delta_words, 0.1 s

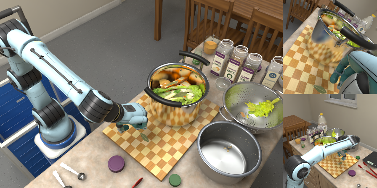R -47 761 500, 0 100 -1, 83 0 56, 16, tips 20 32 128, 20 80 130, 8 52 89, -12 48 79, -25 46 71. Camera 888, -1 75 66, 100 2 0

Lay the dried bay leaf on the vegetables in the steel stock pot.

R right 31 down 51 near 6 ccw 4 open 1t500500500i500500500m500500500r500501500l500500500
